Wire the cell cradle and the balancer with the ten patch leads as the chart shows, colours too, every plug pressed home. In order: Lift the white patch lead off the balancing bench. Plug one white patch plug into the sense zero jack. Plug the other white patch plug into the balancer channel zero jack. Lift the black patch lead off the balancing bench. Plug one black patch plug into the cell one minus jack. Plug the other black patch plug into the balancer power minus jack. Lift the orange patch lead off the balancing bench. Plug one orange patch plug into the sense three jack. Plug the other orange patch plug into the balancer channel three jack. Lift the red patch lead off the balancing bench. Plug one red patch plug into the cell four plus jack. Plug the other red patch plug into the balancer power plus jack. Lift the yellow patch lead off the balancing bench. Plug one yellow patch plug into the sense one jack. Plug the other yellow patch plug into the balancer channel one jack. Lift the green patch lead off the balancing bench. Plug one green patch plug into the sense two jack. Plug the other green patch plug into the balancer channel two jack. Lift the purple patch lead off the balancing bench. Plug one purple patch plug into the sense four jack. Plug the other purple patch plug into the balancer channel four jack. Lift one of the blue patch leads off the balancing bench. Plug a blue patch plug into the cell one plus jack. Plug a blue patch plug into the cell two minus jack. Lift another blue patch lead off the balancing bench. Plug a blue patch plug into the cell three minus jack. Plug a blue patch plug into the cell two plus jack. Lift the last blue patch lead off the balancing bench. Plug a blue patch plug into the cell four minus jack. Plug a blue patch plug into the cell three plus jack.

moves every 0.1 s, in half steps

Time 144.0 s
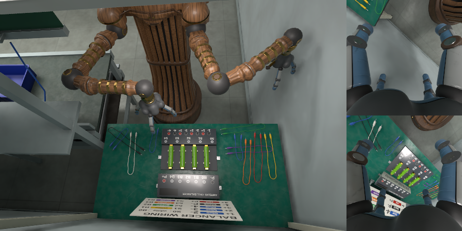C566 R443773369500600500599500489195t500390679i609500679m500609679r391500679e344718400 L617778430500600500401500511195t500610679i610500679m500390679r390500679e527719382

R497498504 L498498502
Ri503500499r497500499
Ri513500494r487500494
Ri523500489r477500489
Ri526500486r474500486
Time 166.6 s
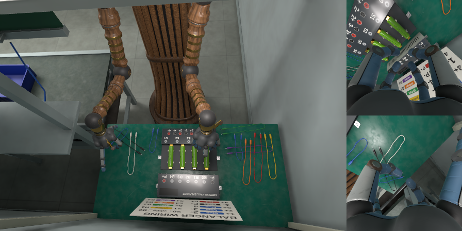C566 R371804327498597476400500507021t500479663i646500658m500520662r354500658e390770442 L512799321498597476600500492040t500530679i530500678m500470678r471500678e495769434

B534521507
B528517506
B520512504
B510506502
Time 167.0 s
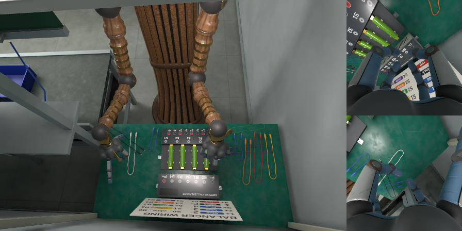C566 R381803313498597476400500506021t500479663i646500658m500520662r354500658e398771428 L522799309499597476600500494040t500530679i530500678m500470678r471500678e504770422

hold
hold
hold
hold
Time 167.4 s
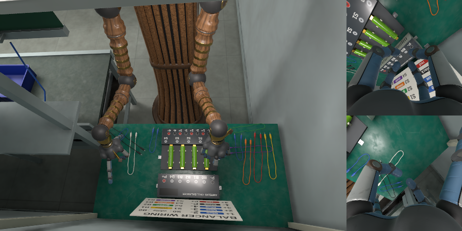C566 R381803313499597476400500506021t500479663i646500658m500520662r354500658e398771427 L522798310499597475600500494040t500530679i530500678m500470678r471500678e504770422

hold
hold
hold
hold
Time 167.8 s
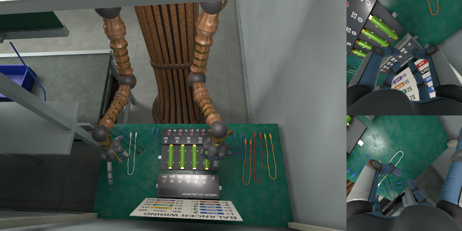C566 R382804312499597476400500505021t500479663i646500658m500520662r354500658e398771427 L522798309499597476600500494040t500530679i530500678m500470678r471500678e504769421

hold
hold
E491505
E470515
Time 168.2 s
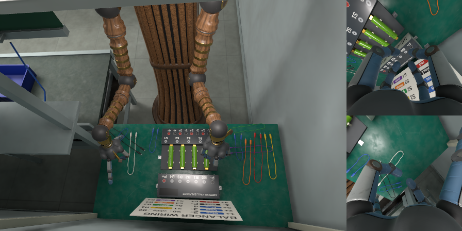C566 R381803313499597476400500505021t500479663i646500658m500520662r354500658e398771427 L522798309499597475600500494040t500530679i530500678m500470678r471500678e504770421

E449525
E444527
E460520
hold
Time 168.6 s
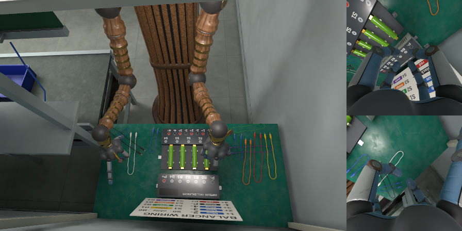C566 R381803312499597476400500505021t500479663i646500658m500520662r354500658e398771427 L522798309499597475600500494040t500530679i530500678m500470678r471500678e504770421

hold
hold
hold
hold
hold
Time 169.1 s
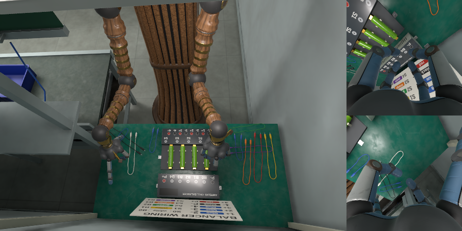C566 R381803312499597476400500505021t500479663i646500658m500520662r354500658e398771427 L522798309499597475600500494040t500530679i530500678m500470678r471500678e504770421

R501510524502500500500
R501524548504500500500
R500538570506498500500
R499546586506498500500
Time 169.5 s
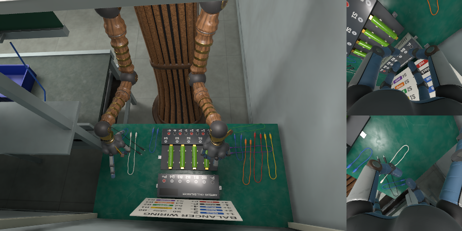C566 R381810324499598479400500505021t500479663i646500658m500520662r354500658e399773435 L522798309499597476600500494040t500530679i530500678m500470678r471500678e504770421

R499550594508498500500
R499550596508498500500
R499552596508498500500
R499552594510498499500
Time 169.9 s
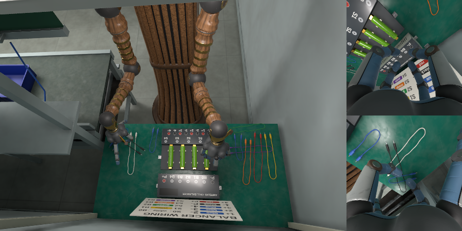C566 R381822346500599485400500503021t500479663i646500658m500520662r354500658e402777454 L522798309499597475600500494040t500530679i530500678m500470678r471500678e504769421

R499550594510498501500
R499550596508498502500
R497550596508500500500
R497554594510500499500
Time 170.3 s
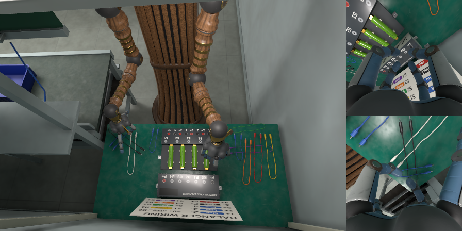C566 R381834367500600491400500502021t500479663i646500658m500520662r354500658e405777472 L522798309499597475600500494040t500530679i530500678m500470678r471500678e504769421

R498564578508498500500
R501574558506498500500
R502570532
R501556510
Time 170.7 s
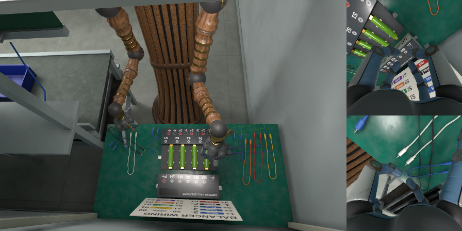C566 R381849378500600495400500501021t500479663i646500658m500520662r354500658e406776482 L522798309499597475600500494040t500530679i530500678m500470678r471500678e504769421

R500530502
R500508502
hold
hold
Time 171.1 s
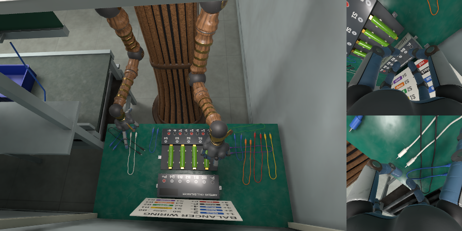C566 R380852378500600495400500501021t500479663i646500658m500520662r354500658e406776482 L522798309499597475600500494040t500530679i530500678m500470678r471500678e504769421

hold
hold
R504498500
hold
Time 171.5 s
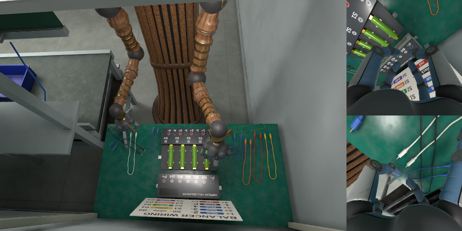C566 R381852378500600495400500501021t500479663i646500658m500520662r354500658e406776482 L522798309499597475600500494040t500530679i530500678m500470678r471500678e504769421

hold
hold
R502520500
R502540500
R500546500
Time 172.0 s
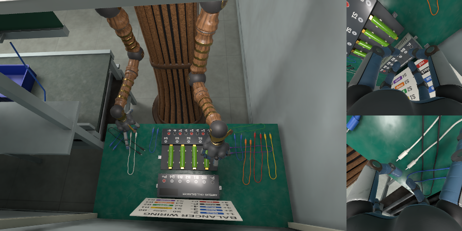C566 R381856377500600495400500501021t500479663i646500658m500520662r354500658e406776482 L522798309499597475600500494040t500530679i530500678m500470678r471500678e504769421

R498542498
R500530500
R500518500
R502512494
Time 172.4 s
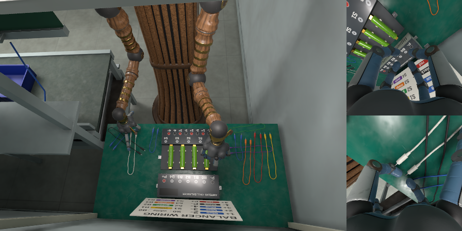C566 R381864377500600495400500501021t500479663i646500658m500520662r354500658e406776480 L522798309499597475600500494040t500530679i530500678m500470678r471500678e504769421

R501508486
R501502478
R501500474
R501502472m501500501
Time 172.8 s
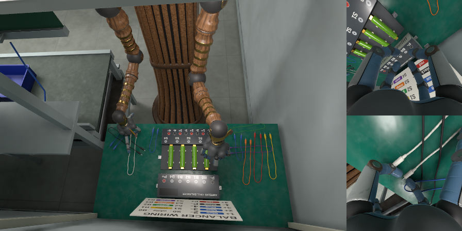C566 R381865372500600495400500501020t500480662i646500658m499520662r354500658e405777476 L522798309499597475600500494040t500530679i530500678m500470678r471500678e504769421

R499500474t500499501
R499500486t500499502
R500500498
R501500510
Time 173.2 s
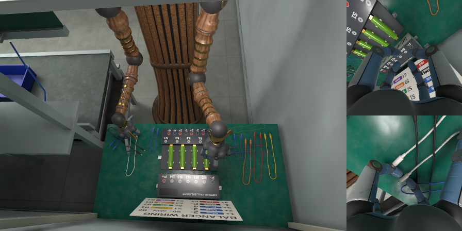C566 R381865369500600495400500501020t500480663i646500658m500520663r354500658e405777473 L522798309499597475600500494040t500530679i530500678m500470678r471500678e504769421

R501500516
R501502514
R501506510
hold
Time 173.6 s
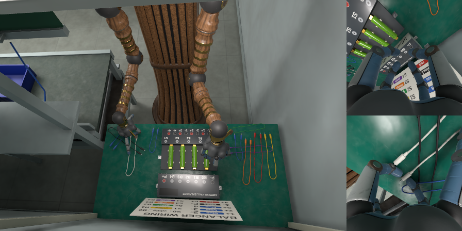C566 R381865371500600494400500501020t500480663i646500658m501520663r354500658e405777475 L522798309499597475600500494040t500530679i530500678m500470678r471500678e504769421

Rt500499501
Rm499501500
hold
hold
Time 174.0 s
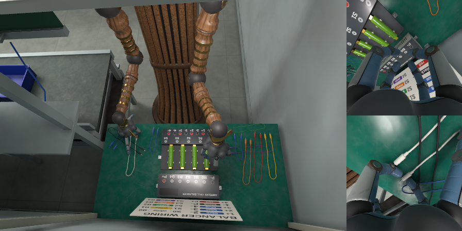C566 R381865371500600494400500501020t500480663i646500658m501520662r354500658e405777475 L522798309499597475600500494040t500530679i530500678m500470678r471500678e504769421

hold
Rt500498501
R498504506
R498502506m498501501
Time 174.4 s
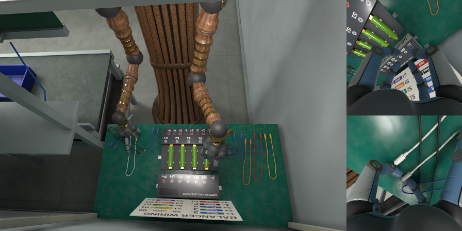C566 R381865371500600494400500501021t500480662i646500658m501520662r354500658e405777475 L522798309499597475600500494040t500530679i530500678m500470678r471500678e504769421

R498500506
R498502506t500499502
R500504504
hold
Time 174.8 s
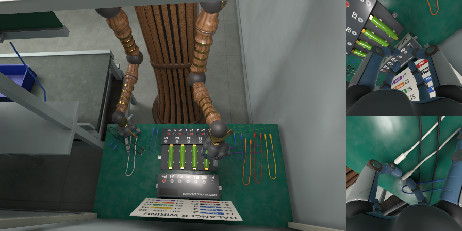C566 R381865371500600495400500501022t500479663i646500658m500521663r354500658e405777475 L522798309499597475600500494040t500530679i530500678m500470678r471500678e504769421

Rt500504501m500495501
Rt500505500m500495500
Rt500505500m500495500
Rt500505500m500495500
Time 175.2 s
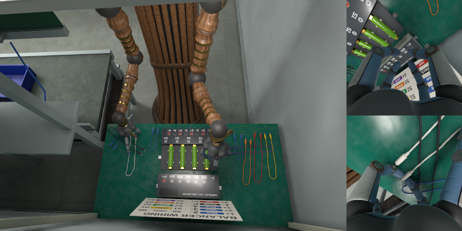C566 R381865371500600495400500501013t500484663i646500658m500516663r354500658e405777475 L522798309499597475600500494040t500530679i530500678m500470678r471500678e504769421

R500504504t500505500m500495500
Rt500504500m500495500
Rt500504497i498500502m500494496r502500501
Rt500508493i493500506m500486490r507500506
